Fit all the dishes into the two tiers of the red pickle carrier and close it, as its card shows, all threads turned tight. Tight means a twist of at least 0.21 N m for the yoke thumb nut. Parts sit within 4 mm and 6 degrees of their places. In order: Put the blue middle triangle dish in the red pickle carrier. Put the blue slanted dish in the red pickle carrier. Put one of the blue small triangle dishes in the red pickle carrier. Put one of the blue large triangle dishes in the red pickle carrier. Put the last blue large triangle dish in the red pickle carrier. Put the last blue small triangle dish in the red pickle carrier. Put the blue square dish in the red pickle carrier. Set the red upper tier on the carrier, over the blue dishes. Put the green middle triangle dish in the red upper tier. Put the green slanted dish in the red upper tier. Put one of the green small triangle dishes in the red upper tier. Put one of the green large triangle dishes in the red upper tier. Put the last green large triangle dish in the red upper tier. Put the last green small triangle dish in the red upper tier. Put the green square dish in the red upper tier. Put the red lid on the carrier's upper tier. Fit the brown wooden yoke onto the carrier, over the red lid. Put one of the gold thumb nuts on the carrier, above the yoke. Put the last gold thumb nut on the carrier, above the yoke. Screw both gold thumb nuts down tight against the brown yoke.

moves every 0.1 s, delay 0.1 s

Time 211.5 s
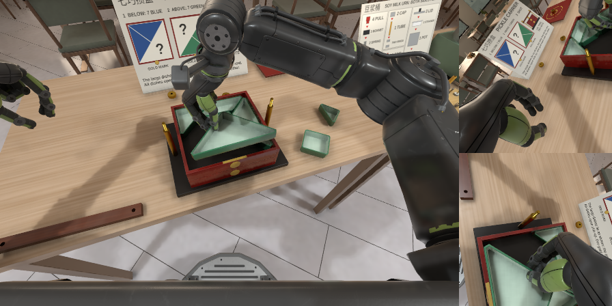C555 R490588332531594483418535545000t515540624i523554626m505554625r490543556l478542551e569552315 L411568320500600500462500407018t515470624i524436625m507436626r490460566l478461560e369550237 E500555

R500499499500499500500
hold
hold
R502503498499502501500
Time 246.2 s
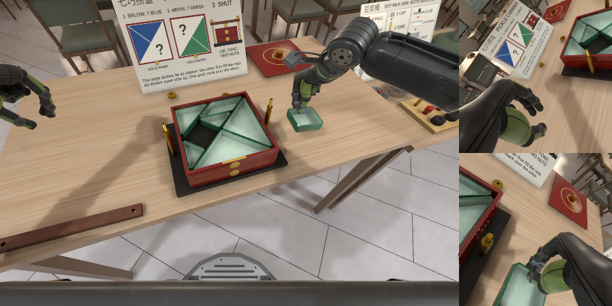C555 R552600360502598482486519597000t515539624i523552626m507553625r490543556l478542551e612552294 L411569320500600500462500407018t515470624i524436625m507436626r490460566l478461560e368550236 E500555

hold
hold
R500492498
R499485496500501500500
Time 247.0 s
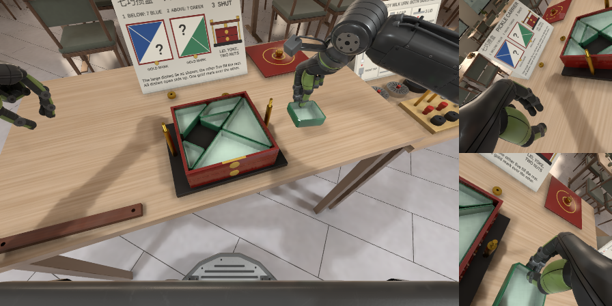C555 R549590356502598482490518598000t515539624i523552626m507553625r490543556l478542551e612549294 L411569320500600500462500407018t515470624i524436625m507436626r490460566l478461560e368550236 E500555

R477478478501508499500
R473482478501509499500
R469486479501509499500e480487515
R467489481501510499500e475485517
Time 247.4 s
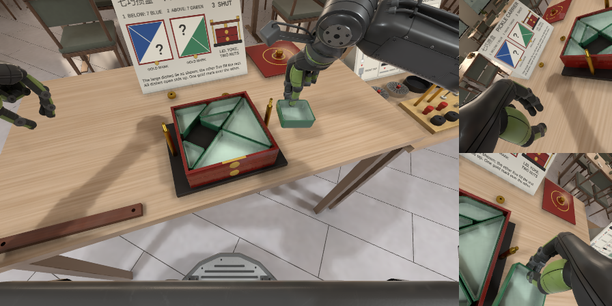C555 R538582347500599484503516599000t515539624i523552626m507553625r490543556l478542551e608544298 L411569320500600500462500407018t515470624i524436625m507436626r490460566l478461560e368550237 E500555

R465491484501511499500
R464493487501511500500
R463496490501510500500
R462498493501510499500e458487517
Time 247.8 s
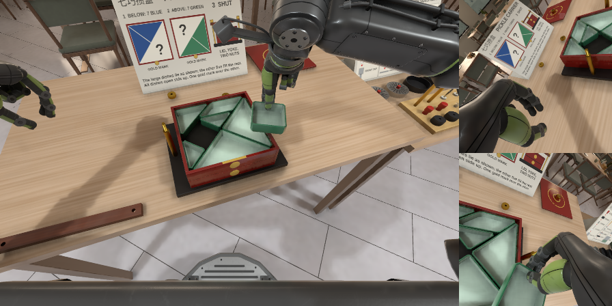C555 R522579341499599485519514597000t515539624i523552626m507553625r490543556l478542551e595539306 L411569320500600500462500407018t515470624i524436625m507436626r490460566l478461560e368550237 E500555

R462500498501511499500e455480513
R462501501501511499500e455478509
R463504504501510499500e453483507
R464506507502510499500e454493506
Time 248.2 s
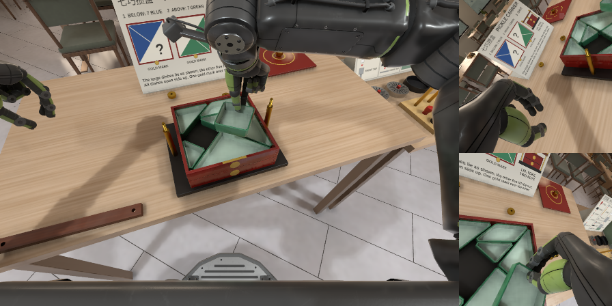C555 R505580341499599487534513593000t515539624i523552626m507553625r490543556l478542551e576531312 L411569320500600500462500407018t515470624i524436625m507436626r490460566l478461560e368550237 E500555

R467509510502509499500t503518493i499491497m498491496e456501505
R471512511501508500500
R478514510501506500500
R484515508501505500500m500492496
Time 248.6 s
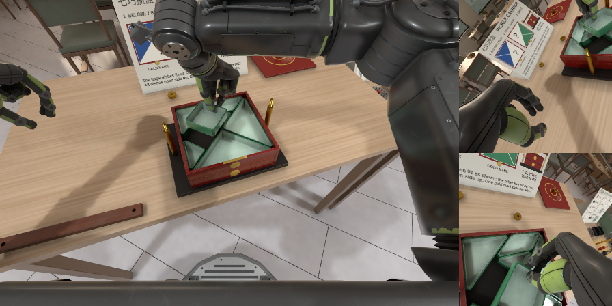C555 R491585345498599488547511588000t515539624i525552626m506553625r490543556l478542551e558531314 L411569320500600500462500407018t515470624i524436625m507436626r490460566l478461560e369550237 E500555

R491514505
R496512502500501500500e492513502
R500506500500501500500
R501501499
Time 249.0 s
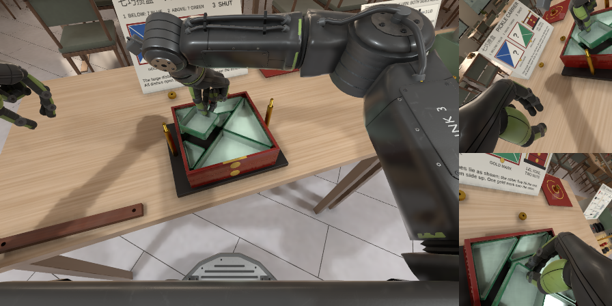C555 R487592348499599488550511586000t515539624i525552626m507553625r490543556l478542551e551536315 L411569320500600500462500407018t515470624i524436625m507436626r490460566l478461560e369550237 E500555

hold
hold
hold
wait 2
R502498499
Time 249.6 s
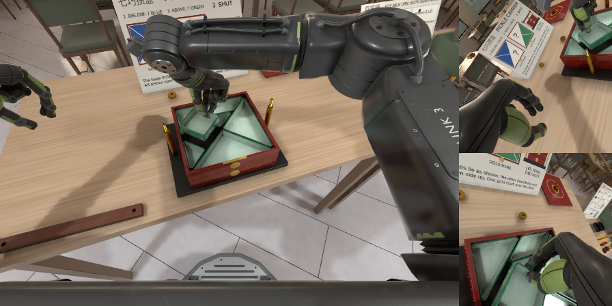C555 R487592348498599489550510586000t515539624i525552626m507553625r490543556l478542551e551537315 L411569320500600500462500407018t515470624i524436625m507436626r490460566l478461560e369550237 E500555

hold
hold
hold
R500501498503500499500
R499504497505499497500
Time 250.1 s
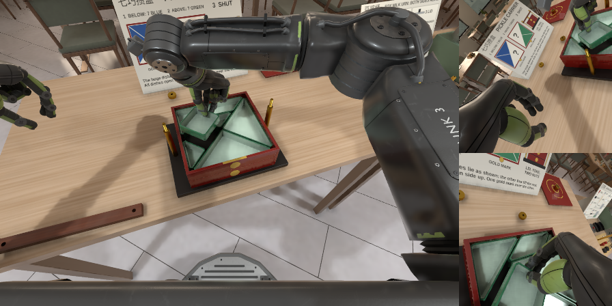C555 R487592348498599489550510586000t515539624i525552626m507553625r490543556l478542551e551537315 L411569320500600500462500407018t515470624i524436625m507436626r490460566l478461560e369550237 E500555

R499506497504499497500
R500507498
hold
R501501499
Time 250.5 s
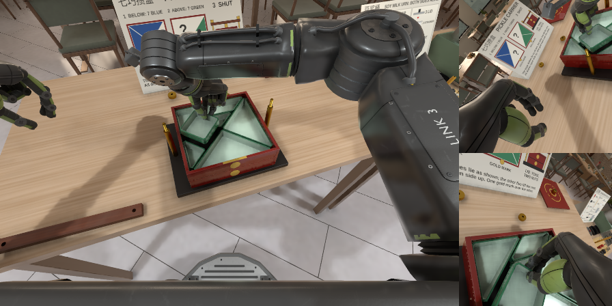C555 R486595347502600494550504587000t515539624i525552626m507553625r490543556l478542551e549538315 L411569320500600500462500407018t515470624i524436625m507436626r490460566l478461560e369550237 E500555

hold
hold
hold
R501499499500501500500
hold
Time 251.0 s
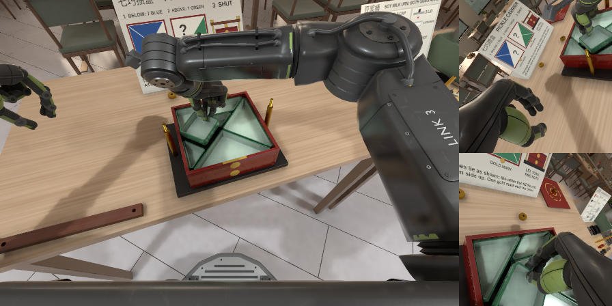C555 R486595347502600494550504587000t515539624i525552626m507553625r490543556l478542551e549538315 L411569320500600500462500407018t515470624i524436625m507436626r490460566l478461560e369550237 E500555

R501501499
R501504499
R501505499
R502504499
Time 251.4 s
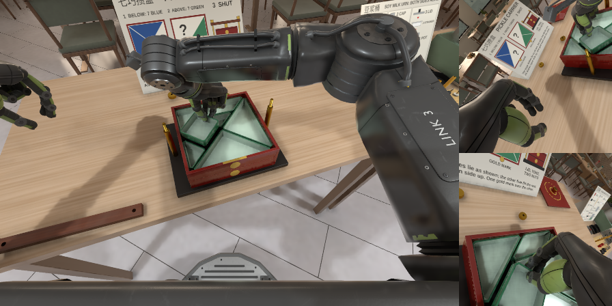C555 R486596347502600494551504586000t515539624i525552626m507553625r490543556l478542551e549539315 L411569320500600500462500407018t515470624i524436625m507436626r490460566l478461560e369550237 E500555

R501504499
R501504499
R501504499
R501504499e499509501
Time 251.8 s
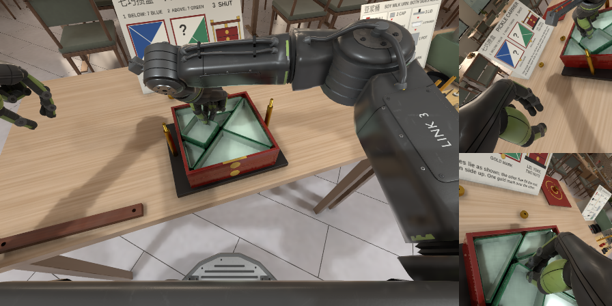C555 R486599347502600494551504586000t515539624i525552626m507553625r490543556l478542551e549540315 L411569320500600500462500407018t515470624i524436625m507436626r490460566l478461560e369550237 E500555

R501503499e500511501
R501502499e498510501
R501499499t503519493i497491496m499493497e497500500
Re499494499
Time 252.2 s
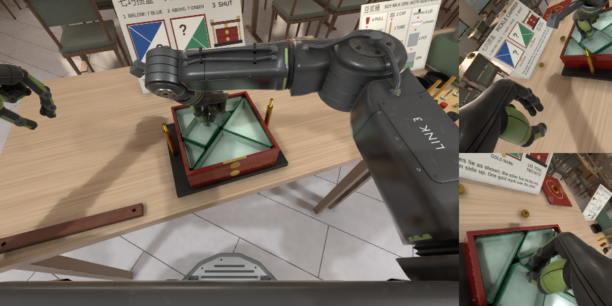C555 R486600347502600494551504586000t515539624i525551626m507553625r490543556l478542551e549544316 L411569320500600500462500407018t515470624i524436625m507436626r490460566l478461560e369550237 E500555

hold
hold
hold
hold
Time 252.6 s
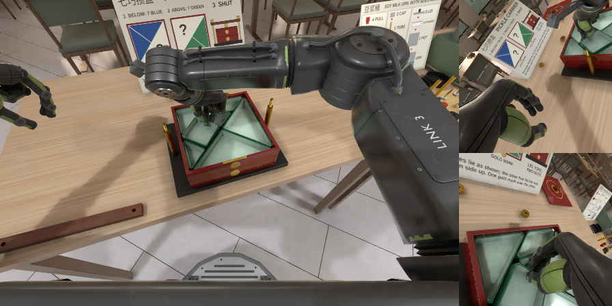C555 R486600347502600494551504586000t515539624i525551626m507553625r490543556l478542551e549542315 L411569320500600500462500407018t515470624i524436625m507436626r490460566l478461560e369550237 E500555

Rt502513496i498494498m499495498
Rt500503499i499499499m500499499
Rt500499500i500502500m500502500
Rt500497500i500504500m500504500
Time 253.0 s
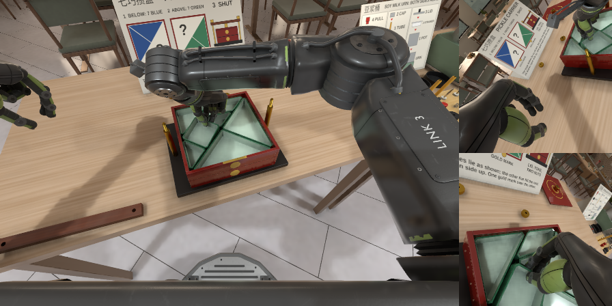C555 R486600347502600494551504586001t515537625i525552626m507553625r490543556l478542551e549542316 L411569320500600500462500407018t515470624i524436625m507436626r490460566l478461560e369550237 E500555

Rt500494499i500509500m500507500r500500501l500500501
Rt500493499i501512500m500507500r500500503l500498504
Rt500497500i499507500r500499503l500499503
Ri499502500r500498507l501498505
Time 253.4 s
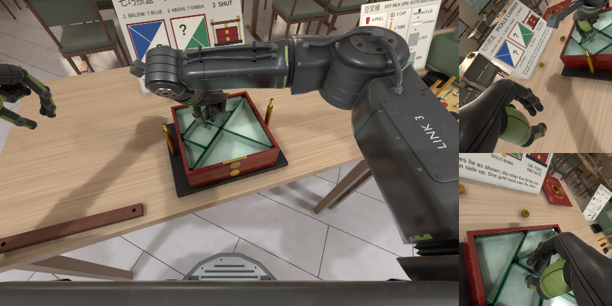C555 R486600347502600494551504586016t515531624i525562625m507561625r490542558l478540553e549542315 L411569320500600500462500407018t515470624i524436625m507436626r490460566l478461560e369550237 E500555

Rl500500503
Ri499499500r500500504l500500503
Rr500500502l500500502
Rr500500502
Rl501500501
